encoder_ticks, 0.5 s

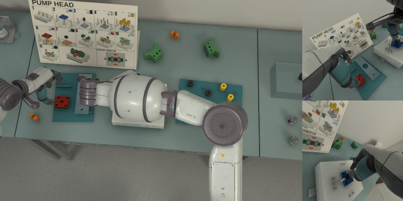R joints 152 0 -110 90 88 -109 120, 714 112 132, -7 -28 -96, 72 -68 15, 0, tips 21 47 153, 25 69 155, 9 56 79. L joints -14 99 61 110 100 -60 18, 683 413 159, -5 -20 -98, -97 24 0, 43, tips 21 -15 153, 21 -101 154, 8 -55 93. Torso joints 292. Base. Camera 251 21 1437, 32 2 -95, 8 -100 1
3778,2048,798,3069,3045,807,3411,0,21,47,153,25,69,155,9,56,79,1891,3169,2741,3305,3184,1368,2255,43,21,-15,153,21,-101,154,8,-55,93,292,0,0,2048

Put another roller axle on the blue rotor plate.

3770,2046,793,3073,3039,814,3421,0,23,59,149,28,55,150,9,55,80,1890,3169,2741,3305,3185,1369,2255,43,21,-14,153,21,-101,154,8,-55,93,292,0,0,2048
